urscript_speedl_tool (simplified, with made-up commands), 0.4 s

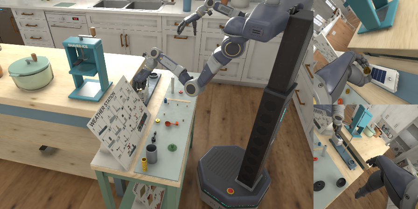R 197 587 1578, -17 99 -3, -97 -17 -20, 96, tips 15 -12 123, 21 106 124, 4 106 125, -13 107 122, -28 104 102. L -121 787 1196, 0 100 0, 86 0 51, 30, tips 15 -25 124, 24 -69 126, 6 -69 125, -10 -41 65, -22 -40 58. Base. Camera 1705, -1 61 80, 100 2 0

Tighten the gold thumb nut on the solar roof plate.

right: speedl(in_tool([-0.001, 0.000, 0.000, 0.00, 0.00, 0.00]), a=5)
right: rq_move(0)
right: set_thumb([0.000, 0.000, 0.000])
right: set_index([0.000, 0.000, 0.000])
right: set_middle([0.000, 0.000, 0.000])
right: set_ring([0.000, 0.000, 0.000])
right: set_little([0.000, 0.000, 0.000])
left: speedl(in_tool([0.003, 0.001, 0.001, -0.01, 0.00, -1.56]), a=5)
left: rq_move(176)
left: set_thumb([0.000, 0.000, 0.000])
left: set_index([0.000, 0.000, 0.000])
left: set_middle([0.000, 0.000, 0.000])
left: set_ring([0.000, 0.003, 0.002])
left: set_little([0.001, 0.003, 0.005])
set_base([0.000, 0.000, 0.000])
